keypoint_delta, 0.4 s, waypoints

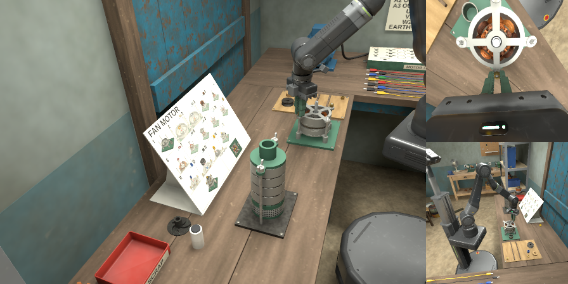R 260 602 1051, 0 100 0, 43 0 -90, 13. Base. Camera 726, -5 56 83, 100 9 0

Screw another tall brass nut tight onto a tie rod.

R500501500511501491488501511 B500500500
